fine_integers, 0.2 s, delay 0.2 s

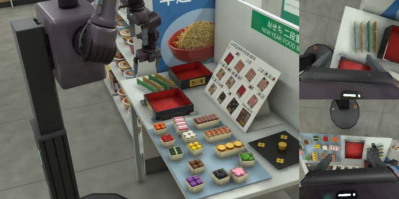R 339 50 415, 0 0 -100, 0 100 0, 110. L 444 228 176, -1 32 -95, 100 3 0, 110. Base. Camera -257 -1345 980, 36 79 -50, 90 -44 -6
33924,4994,41461,8,-31392,45,11000,44365,22818,17599,-20113,-20763,-3310,11000,0,0,0

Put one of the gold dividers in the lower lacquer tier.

33919,5016,41446,7,-31391,57,11000,44364,22843,17590,-20098,-20754,-3326,11000,4101,6200,393
